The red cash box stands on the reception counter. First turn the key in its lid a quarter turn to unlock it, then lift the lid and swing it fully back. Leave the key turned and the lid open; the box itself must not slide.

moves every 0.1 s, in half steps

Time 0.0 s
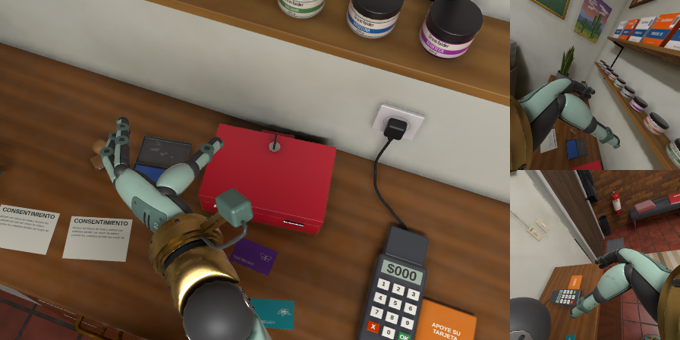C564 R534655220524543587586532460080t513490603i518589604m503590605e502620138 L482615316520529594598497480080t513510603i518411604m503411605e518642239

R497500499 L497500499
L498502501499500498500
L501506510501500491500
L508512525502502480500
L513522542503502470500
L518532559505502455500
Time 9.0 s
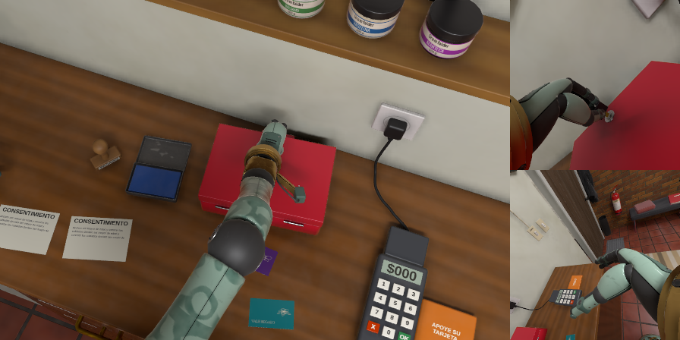C564 R534655220524544587586532460080t513490603i518589604m503590605e502620138 L517723376502592540475539411001t514466603i517450605m503454603e499656299

L501502496511526522500
L499502496513526521500
L498502494515526521500
L498502494517526520500
L498502494516524518500
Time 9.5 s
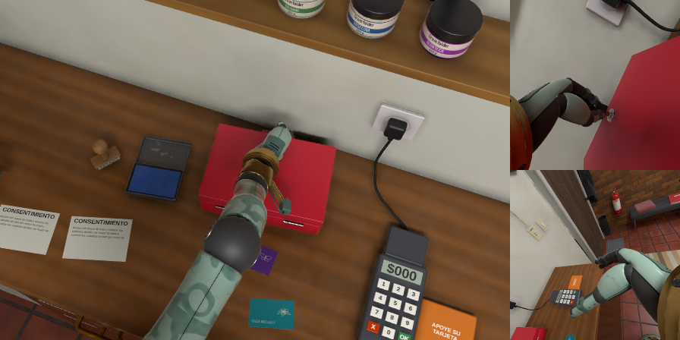C564 R534655220524544587586532460080t513490603i518589604m503590605e502620138 L518723376495586551447541426001t512466603i518451605m503453604e498656300

L498500494513520515500t497493497i500510496m500503499
L498500494509514510500
hold
hold
L498488492502496506500t497490496i499513495
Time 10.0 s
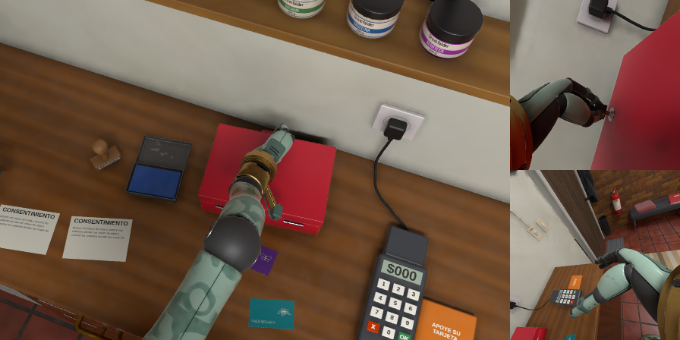C564 R534655220524544587586532460080t513490603i518589604m503590605e502620137 L518723376494582557437542434001t512467603i518450605m503454604e498657300

L498474488501488510500t498488495m501504498
L498456480502480512500i499514495
L496444472502474514500t498487495
L493442464505474509500
L494444460508476504500
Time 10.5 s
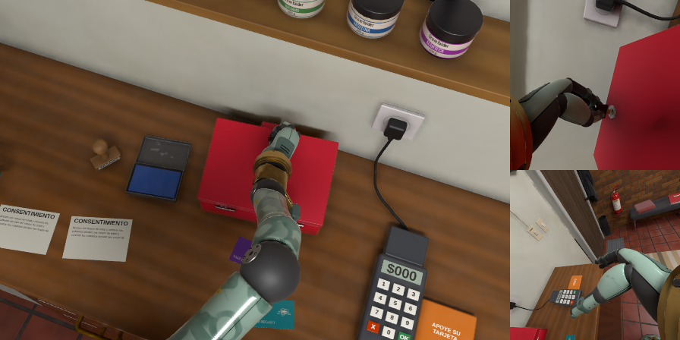C564 R534655220524544587586532460080t513490603i518589604m503590605e502620137 L517713371475579555447536423000t512467603i519453605m504456603e510650287

L491452457510480499500t499485494
L488458454517484495500
L487464452525490494500
L487470450532496494500
L486476448536498493500
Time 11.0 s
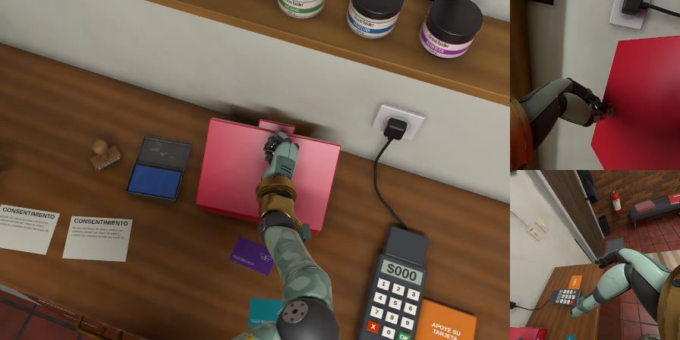C564 R534655220524544587586532460080t513490603i518589604m503590605e502620137 L514702359471569566459553426000t512468604i519454605m504457603e520650270

L485480446536500493500t500483493i498509496m500501500
L485486446536500493500
L485490446536498493500
L486494448536498493500
L486498448536500493500
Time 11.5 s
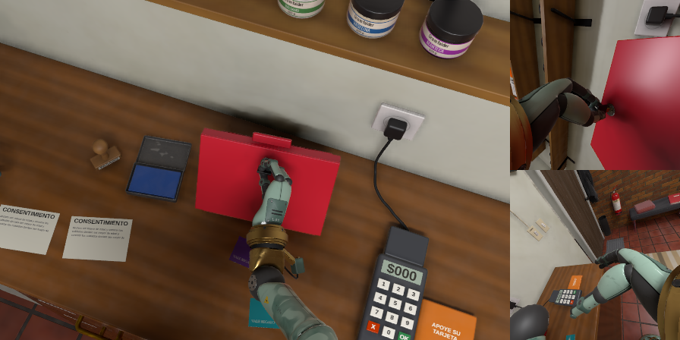C564 R534655220524544587586532460080t513490603i518589604m503590605e502620138 L511698346474545586464578448000t512468604i517454604m504457603e525662257

L486502448534500494500
L486506448533498492500
L487510450535498491500
L487512452535498491500e494546495
L488516454533498492500e492544502
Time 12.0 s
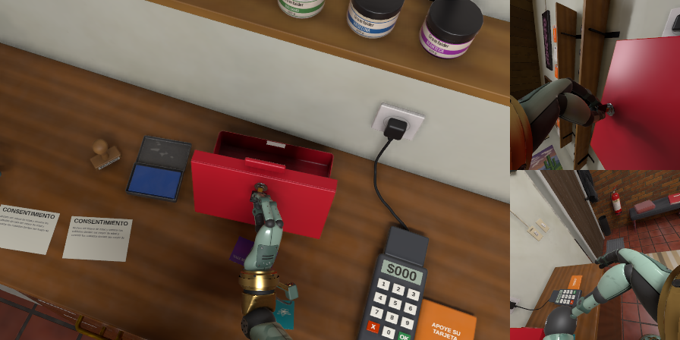C564 R534654220524543587586532460080t513490603i518589604m503590605e502620138 L508699333477516596470593477000t512468604i517454604m504457603e525676250

L486518456534498494500
L488518462530500495500
L491516469525500494500t501483493i500511496
L493512477519498494500
L493508483513498496500
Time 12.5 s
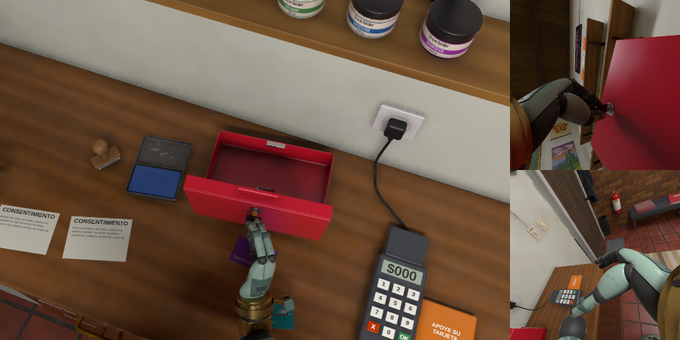C564 R534655220524544587586532460080t513490603i518589604m503590605e502620138 L506703324476492597476597502000t513467604i518454605m504457603e522688250

L495504491
hold
hold
hold
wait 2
L500500500t501483493m499500500
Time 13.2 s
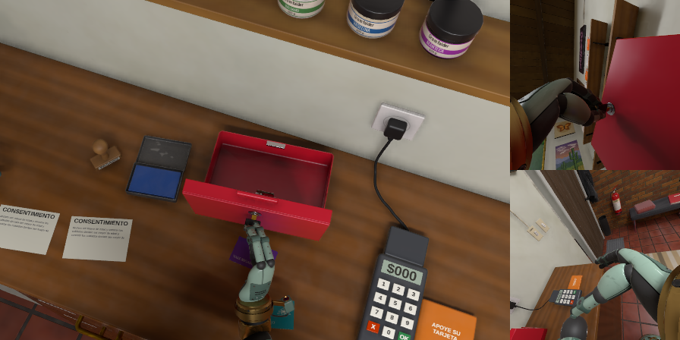C564 R534655220524544587586532460080t513490603i518589604m503590605e502620138 L506704323476490597477597504000t513467604i519454605m504457603e521689251

hold
L498500501
hold
hold
L499502498t501488495i499508496
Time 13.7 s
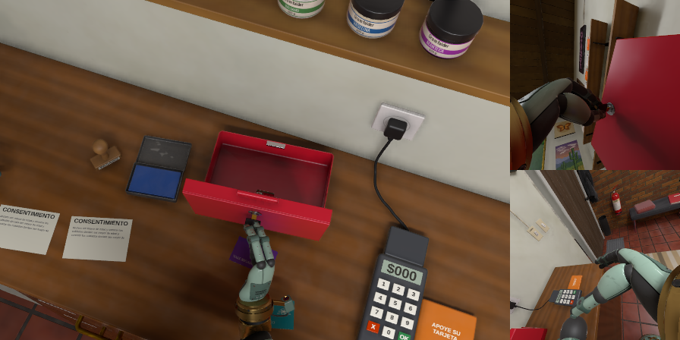C564 R534655219524543587586532460080t513490603i518589604m503590605e502620138 L506704323476490596477597505000t513467604i519454605m503456603e521690251

Lt500496499i499503499
L499502496t500501500i500499500m500499500
L501502496t500502500i500498500m500498500
L503502489t500503500i501497500m500496500
L507504481499498498500t500504500i500496500m500495500
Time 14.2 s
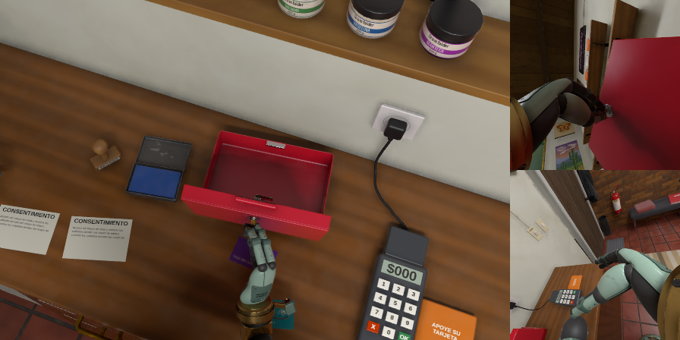C564 R534655220524544587586532460080t513490603i518589604m503590605e502620138 L506705321476490597477597504005t513471604i519452605m503454603e521689250

L511508467496492495500t500512499i500488500m500487501
L518514457493486492500t500517499i499485500m500484501
L528516454492480488500t500513500m500485502
L531516459489474485500
L530516468487472485500i500497500
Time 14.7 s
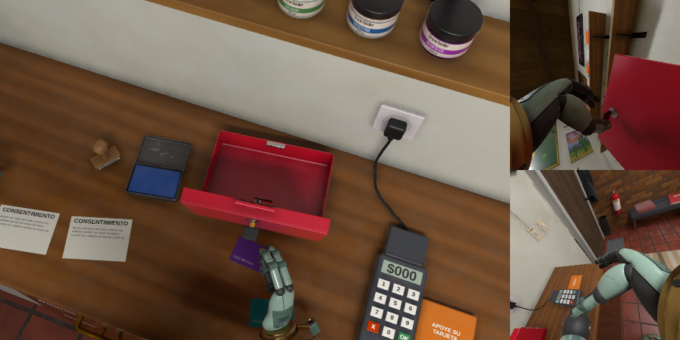C564 R534655219524543587586532460080t513490603i518589604m503590605e502620138 L512709311461499592486599495037t513486604i518436605m503436605e523684246

L528516477487474485500
L522512483490478486500
L514508490493484490500
L506504494496492495500
hold
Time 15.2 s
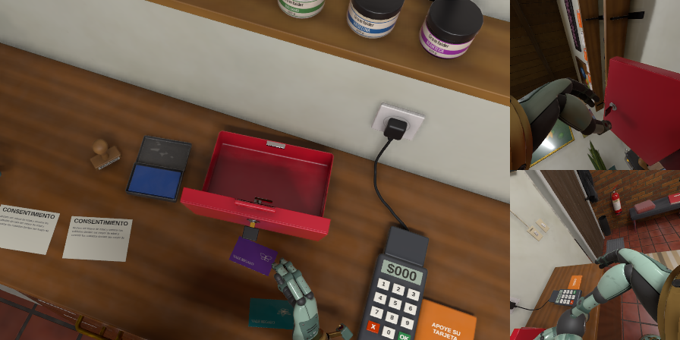C564 R534655220524544587586532460080t513490603i518589604m503590605e502619138 L518712307446512583498599485039t513487604i518435605m503435605e524682248

hold
hold
hold
hold
hold
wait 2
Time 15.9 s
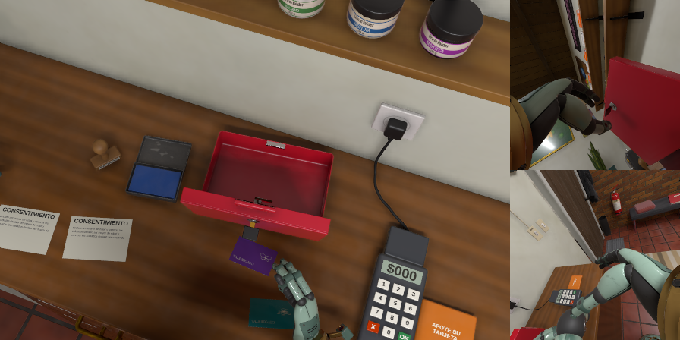C564 R534655220524543587586532460080t513490603i518589604m503590605e502619138 L518712306446511583498599485039t513487604i518435605m503435605e524682247

hold
hold
hold
hold
hold
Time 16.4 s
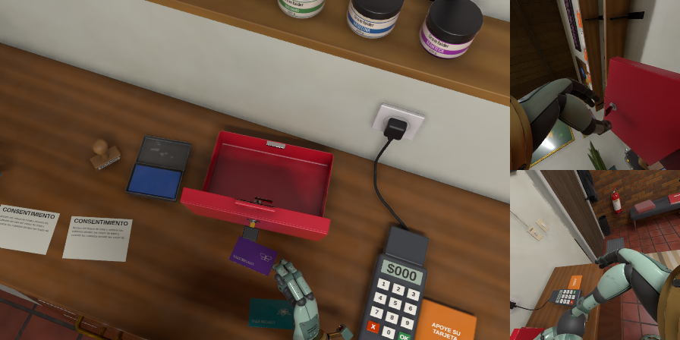C564 R534655220524543587586532460080t513490603i518589604m503590605e502619138 L518712306446511583498599485039t513487604i518435605m503435605e524682247

hold
hold
hold
hold
hold
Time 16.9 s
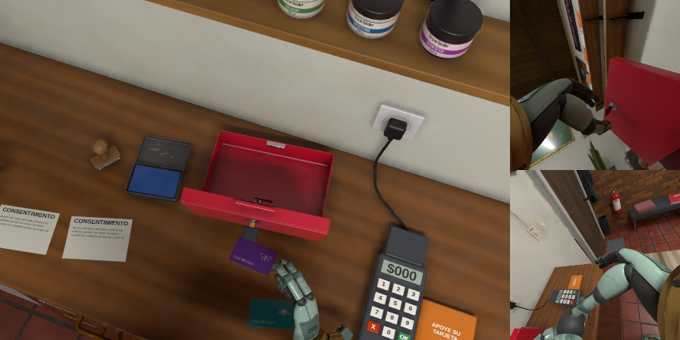C564 R534655220524543587586532460080t513490603i518589604m503590605e502619138 L518712306446511583498599485039t513487604i518435605m503435605e524682247

done
